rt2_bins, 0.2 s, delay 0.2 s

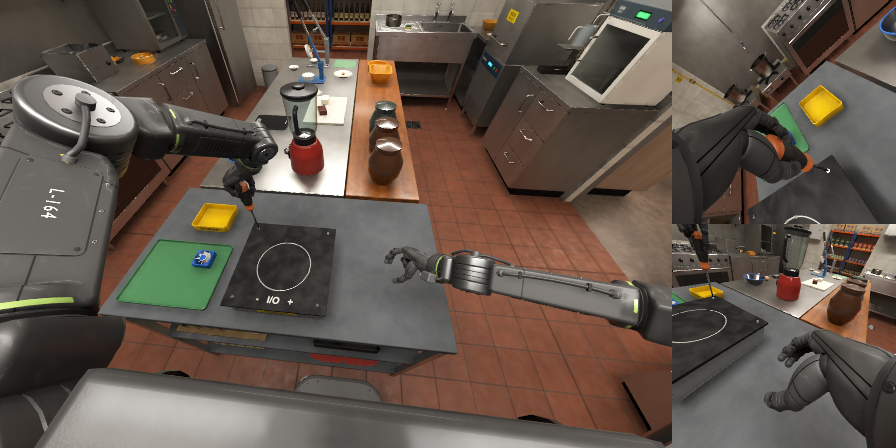R 419 -117 173, -13 51 -85, 97 25 1, 44, tips 12 11 104, 20 67 105, 5 68 105, -8 34 55, -18 33 50. L 587 326 254, 0 -1 -100, 5 -100 1, 24, tips 13 -19 104, 19 -55 105, 5 -57 105, -9 -36 47, -18 -35 43. Base. Head 6 52. Camera 129 5 721, 62 6 -78, 10 -99 0

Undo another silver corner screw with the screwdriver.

0 128 128 128 128 128 128 115 128 128 128 128 128 128 128 128 128 128 128 128 128 128 128 128 128 128 128 128 128 224 128 128 128 128 128 128 128 128 128 128 128 128 128 128 128 128 128 128 128 128
